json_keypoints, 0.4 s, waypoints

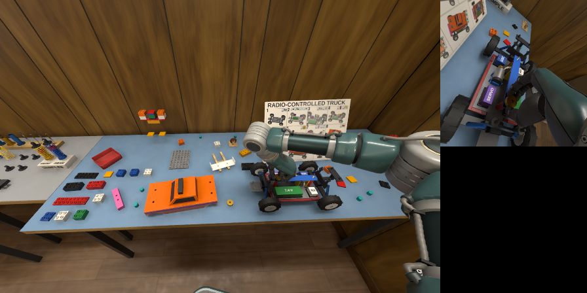R 510 -131 930, 0 -3 -100, 10 -99 3, 16, tips 14 33 123, 24 65 125, 6 63 125, -10 43 56, -22 42 51. Base. Camera 135 13 1393, 72 16 -67, 21 -98 0
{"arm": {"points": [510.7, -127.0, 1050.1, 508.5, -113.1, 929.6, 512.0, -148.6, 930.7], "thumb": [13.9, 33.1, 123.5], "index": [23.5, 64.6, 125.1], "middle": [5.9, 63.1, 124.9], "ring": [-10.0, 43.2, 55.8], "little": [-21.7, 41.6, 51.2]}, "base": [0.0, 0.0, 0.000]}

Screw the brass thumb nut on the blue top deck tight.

{"arm": {"points": [512.2, -127.6, 1051.5, 513.0, -121.9, 931.1, 511.4, -142.5, 932.0], "thumb": [17.7, 47.6, 118.9], "index": [22.5, 55.6, 122.2], "middle": [6.3, 54.7, 122.2], "ring": [-10.2, 43.5, 55.5], "little": [-21.3, 41.5, 51.2]}, "base": [0.0, -0.1, 0.000]}
